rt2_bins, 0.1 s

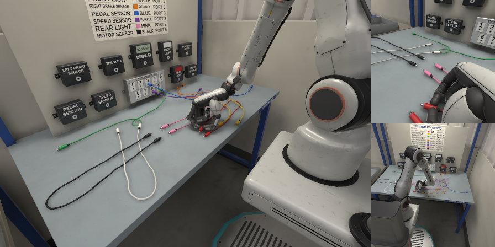R 459 -14 4, -18 47 -86, 93 36 0, 0, tips 24 52 154, 26 78 156, 9 61 92, -14 58 82, -31 59 74. Base. Camera 85 503 422, 57 -64 -52, -76 -65 -2

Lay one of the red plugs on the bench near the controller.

0 130 127 144 124 123 128 255 128 126 129 128 130 129 128 128 128 128 128 128 128 128 128 128 128 128
